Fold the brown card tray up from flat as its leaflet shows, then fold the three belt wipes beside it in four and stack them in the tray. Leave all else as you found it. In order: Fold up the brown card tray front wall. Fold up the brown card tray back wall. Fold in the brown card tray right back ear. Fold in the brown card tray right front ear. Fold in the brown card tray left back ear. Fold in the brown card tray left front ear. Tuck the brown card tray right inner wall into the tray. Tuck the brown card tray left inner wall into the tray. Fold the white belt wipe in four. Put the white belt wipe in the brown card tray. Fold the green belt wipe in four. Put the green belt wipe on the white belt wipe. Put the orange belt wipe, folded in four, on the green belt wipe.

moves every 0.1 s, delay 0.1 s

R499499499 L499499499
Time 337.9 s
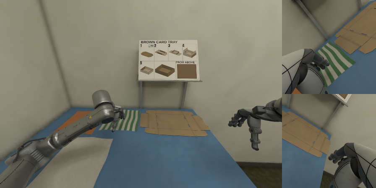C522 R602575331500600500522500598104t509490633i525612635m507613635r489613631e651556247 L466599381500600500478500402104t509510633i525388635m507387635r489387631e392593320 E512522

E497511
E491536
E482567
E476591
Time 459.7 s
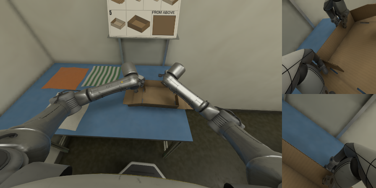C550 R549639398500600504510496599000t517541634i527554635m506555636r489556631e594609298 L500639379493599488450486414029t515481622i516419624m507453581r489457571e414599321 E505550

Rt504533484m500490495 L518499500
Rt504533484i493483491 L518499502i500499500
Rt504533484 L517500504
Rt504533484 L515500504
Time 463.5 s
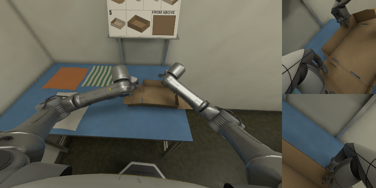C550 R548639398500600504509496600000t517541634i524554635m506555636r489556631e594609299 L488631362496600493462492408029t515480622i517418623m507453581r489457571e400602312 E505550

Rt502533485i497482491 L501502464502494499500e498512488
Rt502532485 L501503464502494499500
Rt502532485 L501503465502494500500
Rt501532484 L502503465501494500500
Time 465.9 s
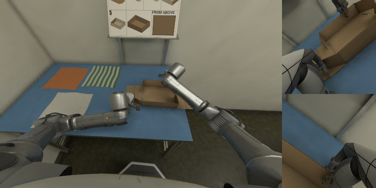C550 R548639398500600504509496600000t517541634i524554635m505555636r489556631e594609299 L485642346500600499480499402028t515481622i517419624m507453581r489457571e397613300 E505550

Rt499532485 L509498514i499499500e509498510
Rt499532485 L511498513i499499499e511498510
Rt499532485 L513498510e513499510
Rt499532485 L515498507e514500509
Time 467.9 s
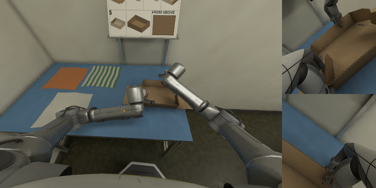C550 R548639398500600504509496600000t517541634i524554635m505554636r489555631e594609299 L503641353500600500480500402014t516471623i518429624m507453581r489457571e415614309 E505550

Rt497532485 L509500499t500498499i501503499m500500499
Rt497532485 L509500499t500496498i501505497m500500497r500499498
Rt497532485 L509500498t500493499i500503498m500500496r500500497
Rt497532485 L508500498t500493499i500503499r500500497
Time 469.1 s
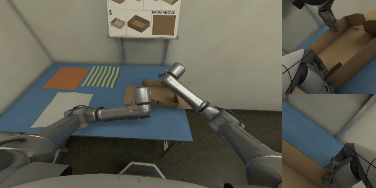C550 R548639398500600504509496600000t517541634i524554635m505554636r489556631e594609299 L510642353500600500480500402005t517466621i519436623m507453570r489455562e422615310 E505550

Rt496532485 Lt500495499r500499499
Rt495532485 Lt500495499i500503499m500499498r500499499
Rt495532485 Lt500494499i500503499r500499499
Rt495532485 Lt500496500
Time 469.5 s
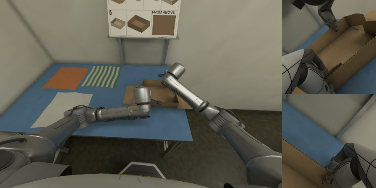C550 R548639398500600504509496600000t517541634i524554635m503554635r489555631e594609299 L510642353500600500480500402004t517464621i519438623m507451568r489454561e422615310 E505550

Rt495532485 Lt500498500i500501501m500501501r500500501
Rt495532485 Lt500499500i500499501m500501503r500501502
Rt495532485 Lm500501504r500501503
Rt494532485 Lt500500499i500499500m500501505r500501504
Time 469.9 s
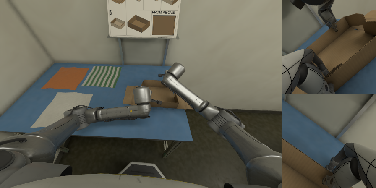C550 R548639398500600504509496600000t517541634i524554635m503554635r489555631e594609299 L510642353500600500480500402004t517464622i519437624m507452571r489455563e422615310 E505550

Rt494532485m502488493 Lm500501504r500501504
Rt494532485m502487493r500495498 L499500500t500499500m500500501r500500501
Rt494532485 L496500499t500499500m500500498r500499497
Rt494532485m502488493 L492499499e492497500
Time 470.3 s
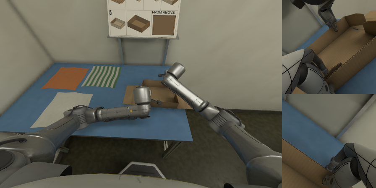C550 R548639398500600504509496600000t517541634i524554635m509554635r488555631e594609299 L510642353500600500480500402005t517465622i519436624m507453573r489455565e421615310 E505550

Rt494532485m497490495r501494497 L489498499t500501500i500499500m500500498r500500498e489496499
Rt494532485i496483492 L487498500m500499499e488497498
Rt494532485m496490494 L487499500t500501500i500498500e488499497
Rt494532485r500495498 L487499501t499505500i499495500r500500501e488498498
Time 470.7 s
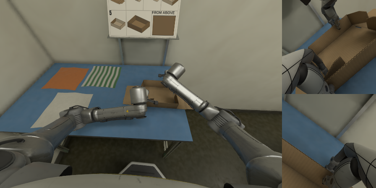C550 R548639398500600504509496599000t517541634i527554635m508554636r490555631e594609299 L505642353500600500480500402007t517467622i519434624m507452571r489455563e416614309 E505550

Rt494532485i494484492m498489493 L487498501t499509500i499489499m500501504r500501504e488498498
Rt494532485m500488493 L487498501t498513500i498486499m500500506r500501506e488498497
Rt494532485i495483492 L487499501t498512500i498488500m500500506r500501505e488498497
Rt494531485i498482491 L488500500t499506500i499494500m500500505r500501504e488497497
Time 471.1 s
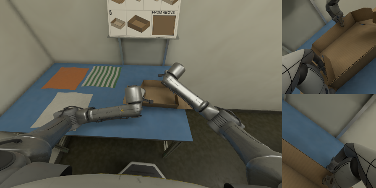C550 R548639398500600504509496600000t517541634i522554635m502554635r489555631e594609299 L499641353500600500480500402027t515480622i517420623m507453577r489456568e411613308 E505550

Rt493532485m503487493 L488500500t500501500e488498496
Rt493532485r500495497 L488500499r500500502e488498496
Rt493532485i497483492 L487500499t500499500r500500501e488498496
Rt493532485 L487500497500499500500e488498495
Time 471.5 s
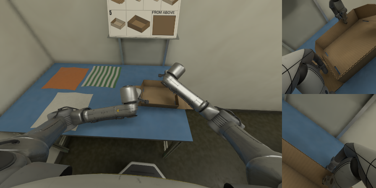C550 R548639398500600504509496600000t517541634i524554635m503554635r489555630e594609299 L494641353500600500480500402029t515481622i516418623m507453580r489456571e406613306 E505550

Rt493532485 L488500495
Rt493532484i494484492 L489500494
Rt493532484 L490500493
Rt492532484 L491501493
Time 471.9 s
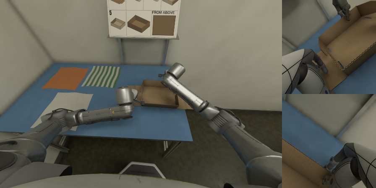C550 R548639398500600504509496599000t517541633i526553635m503554635r489555630e594609299 L489642351500600500481500402029t515480622i516418623m507453580r489456571e401612303 E505550

Rt492532485r500496498 L493500495
Rt492532485m502487492 L496500497
Rt492532485 Lm500500501
Rt492532485m501488493
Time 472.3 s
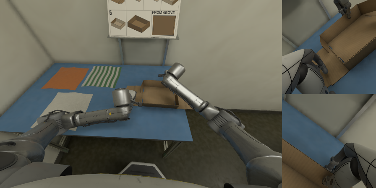C550 R549639398500600504509496599000t517541633i526553635m507554635r488555630e594609299 L487642350500600500481500402029t515480622i516418623m507453580r489457571e399613301 E505550

Rt492532485m499490495
Rt492532485m498491495
Rt492532485 Lt500500501i500499502
Rt492532485i495483492m499489494 Lt499505506i501492508m499499512r500501505
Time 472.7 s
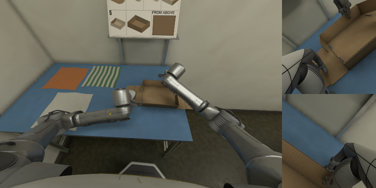C550 R549639398500600504509496599000t517541633i526553635m506554635r488555630e594609299 L487642350500600500481500402029t515480622i516418624m507453580r489457571e399613301 E505550

Rt492532485 Lt496515511i503481512m498490533r499500526
Rt492532485m500488493 Lt495525509i504475508m499460549r498471553
Rt492532485 Lt496522504i506481503m500444540r499441552
Rt492532485i498482491 Li506491500m501454518r501442529
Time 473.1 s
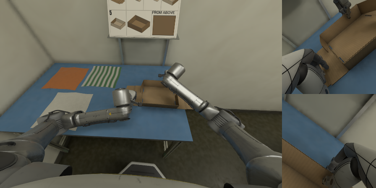C550 R548639398500600504509496600000t517541633i522554635m504554635r488555630e594609299 L487642350500600500481500402085t510504634i521390635m505417633r487429626e399613301 E505550

Rt492532485 Li504497500m501475502r501464506
Rt492532485 Lt500502499m501487499r501483499
Rt492532485i497483492 Lr500489499
Rt492532485
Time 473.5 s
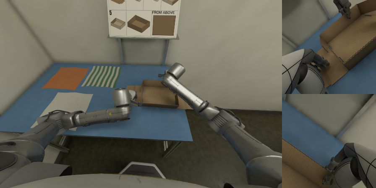C550 R548639398500600504509496599000t517541633i524554635m504554635r488555630e594609299 L487642350500600500481500402104t509509633i525388635m507389635r489389632e399613301 E505550

Rt495531487i497484492 Lt500501500
Rt495515495i500491497m501494497r500498499
Rt500499500i501500500m500499500r500501500
Ri499500500m500501500
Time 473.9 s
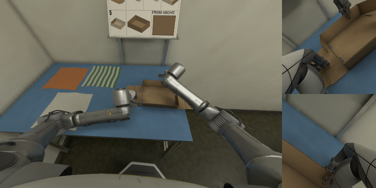C550 R548639398500600504509496599000t517540634i524554636m505554636r488556630e594609299 L487642350500600500481500402104t509510633i525387635m507388635r489387632e399613302 E505550

Ri500503501r500501500
Rt500501500i500502500m500502500
Rt500500499i500504500m499502500r500502500
Rt499496499i500508500m499506499r500505500
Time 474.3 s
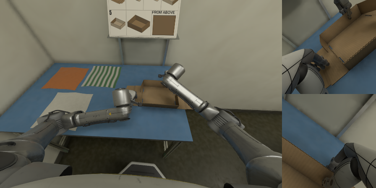C550 R548640398500600503510497599002t517538634i524556636m504557636r488557631e594610298 L487642350500600500481500402104t509510633i525387635m507388635r489387632e399613301 E505550

Rt498491500i500513499m500513501r500508500
Rt498489501i500513500m501512500r500512501
Rt498489501i501512500m501511500r500508500
Rt498490500i501511500m502511499r500512500
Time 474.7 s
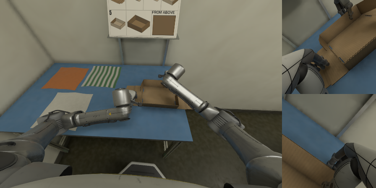C550 R549640398500600503510497599028t515527634i524571636m504570635r488569631e594610298 L487642350500600500481500402104t509510633i525387635m507388635r489387632e399613301 E505550

Rt498490500i501510500m502512500r500512500
Rt498489500i500511500m501512500r500513501
Rt498489500i500511500m501511500r500513500
Rt498489500i500511500m500511500r500512500
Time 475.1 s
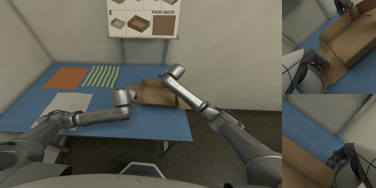C550 R549640398500600503510497599056t513514634i525585635m506585635r488585631e594610298 L487642350500600500481500402104t509510633i525387635m507388635r489387632e399613301 E505550

Rt498489500i500510500m500511500r500512500
Rt498489500i500510500m500511500r500511500
Rt498489500i500511500m500510500r500511500
Rt498490500i500511500m500510500r500510500
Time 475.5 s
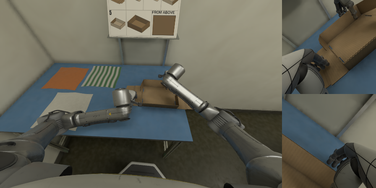C550 R549640398500600503510497599084t510499634i525599636m506600635r488600631e594610298 L487642350500600500481500402104t509510633i525387635m507388635r489387632e399613301 E505550

Rt499491499i500510500m500510500r500510500
Rm500510500r501509500
Ri500505499
Rr500503500
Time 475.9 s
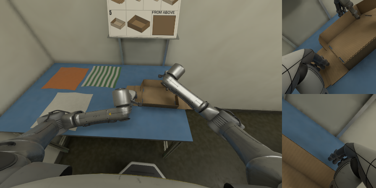C550 R549640398500600503510497599104t509490633i525610635m506612635r489612632e594610298 L487642350500600500481500402104t509510633i525387635m507388635r489387632e399613301 E505550

hold
L500494499
L500487499
L500480499
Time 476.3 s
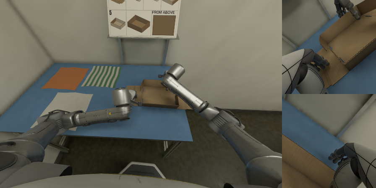C550 R549640398500600503510497599104t509490633i525612635m506612635r488613632e594610298 L487640350500600500481500402104t509510633i525387635m507388635r489387632e399612302 E505550

L500473500
L503472504501500500500
L508477511503500500500e509489517
R500494500 L514484517504500499500
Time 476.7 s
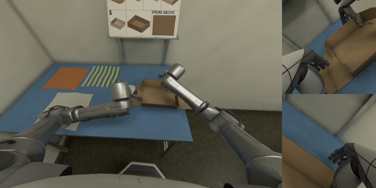C550 R549640398500600503510497599104t509490633i525612635m506612635r488613632e594610298 L488629352500600502481502402104t509510633i525387635m507388635r489387632e401608308 E505550

R500485500 L517491521505500499500
R501474500 L517495523506500499500
R503466498 L517495524506500499500
R508468492502496500500e516488502 L517496523506500499500
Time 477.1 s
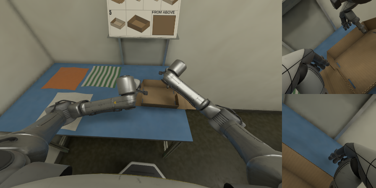C550 R549631398500600504510496599104t509490633i525612635m506613635r488613632e595607300 L496626362501600509481509402104t509510633i525387635m507388635r489387632e408606313 E505550

R517479483504490501500 L517495523506500498500
R526490476506486502500 L519496523506500498500
R529494473507485503500 L518495523506500499500e514494510
R530496472507485503500 L518496523506501499500e514494510
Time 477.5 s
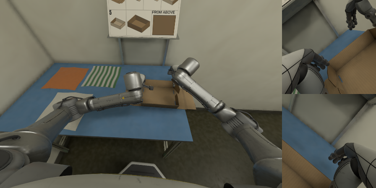C550 R558625390497599512492488599104t509490633i525612635m506613635r488613632e610606290 L503625373503599517481517403104t509510633i525387635m507388635r489387632e415605317 E505550

R530497472507485502500 L517496524507500498500e515495509
R529498471507485502500 L517497524507500498500
R529497471507485503500 L517496524506500499500
R530497471507485503500 L516496523506500499500
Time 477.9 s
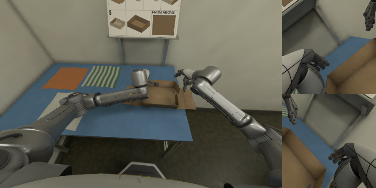C550 R570623378491597522471477593104t509490633i525612635m506613635r488613632e627604271 L511623384504597525481525405104t509510633i525387635m507388635r489387632e422602321 E505550

R530496472507484502500 L516496523507500498500
R530497472507484502500 L517501521506500498500
R529498472507485503500 L518507519505500499500
R530504476507485504500 L518514513
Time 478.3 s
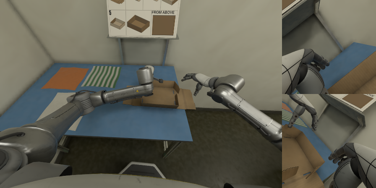C550 R583622367482594529452466581104t509490633i525612635m506613635r488613632e642593253 L519624394506595532482532407104t509510633i525387635m507388635r489387632e430602323 E505550

R531513483506486505500 L516521507502500499500e516505499
R532521489505488506500e515469489 L513526502e513507496
R532525493505490506500e503495494 L511529500
R530525494505490506500 L509525498
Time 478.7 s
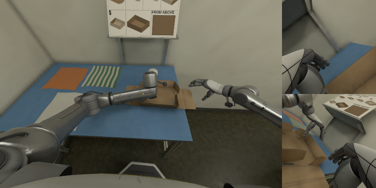C550 R596630362470589533441455567104t509490633i525612635m506613635r488613632e648581246 L525634397506594533482534408104t509510633i525387635m507388635r489387632e436605322 E505550

R529525494505489506500 L506518496
R529525494506488506500 L502510497
R529527494505489506500 L500505498
R526529495504490506500 L499504499
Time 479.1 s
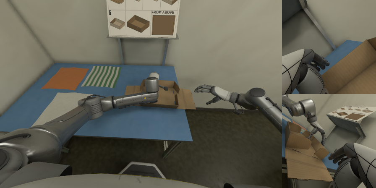C550 R608641359456583535436444552104t509490633i525612635m506613635r488613632e640597246 L527640396506594533482534408104t509510633i525387635m507388635r489387632e438607320 E505550

R522532496504490505500 L499504499
R512535496503493503500 L499504499
R501537498e484513520 L499504499
R495533499 L499503499
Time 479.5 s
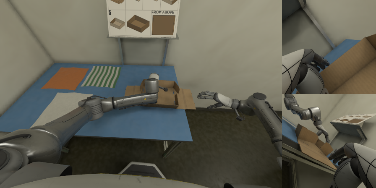C550 R613656358448578534434438542104t509490633i525612635m506613635r488613632e633605255 L527642396506594533482534408104t509510633i525387635m507388635r489387632e438608319 E505550

R495524499 L499504499
R497514499
R498505500 Lt500501500
hold
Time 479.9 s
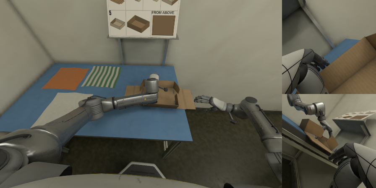C550 R612663359448579534434438543104t509490633i525612635m506613635r488613632e630608257 L527642396506594532482533407104t509509633i525387635m507388635r489387632e438608320 E505550

hold
Lt500502499i500501500m500501500r500502500
Li501501500m500516501r500510501
Li502516503m500517500r500517503
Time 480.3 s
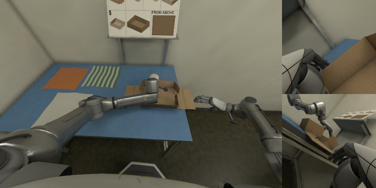C550 R612663359449579534434438543104t509490633i525612635m506613635r488613632e630608257 L527642396506594532482533407103t509509633i525389635m507392635r489390632e438608320 E505550

Li503517503m501514501r499517502
Li502517503m501511502r499517501
Li500517501m500510502r500517499
Li498517500m499512500r501516498
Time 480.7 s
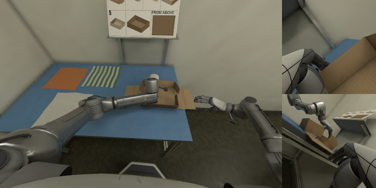C550 R612663359449579534434439543104t509490633i525612635m506613635r488613632e630608257 L527642396506594532482533407083t509510633i528410639m507411637r488414634e438608320 E505550

Li498517499m499513499r501515498
Li498517498m500512499r500513498
Li498516497m500512499
Li498515496m500509499
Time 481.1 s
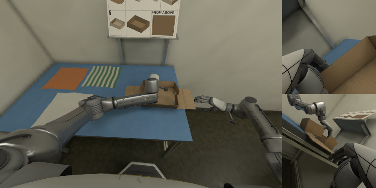C550 R612663359449579534434439543104t509490633i525612635m506613635r488613632e630608257 L527642396506594532482533407065t509510633i525431637m507427636r488431631e438608320 E505550

hold
Li499504498
hold
hold
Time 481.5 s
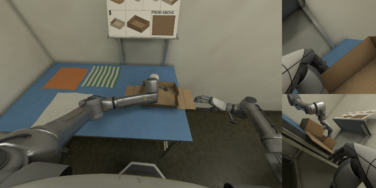C550 R612663359449579534434438543104t509490633i525612635m506613635r488613632e630608257 L527642396506594532482533407060t509510633i524436635m507432635r488432631e438608320 E505550

R497500499
R493502500500499500500
R489501501500498500500
R486499502500496500500
R485497503500496500500
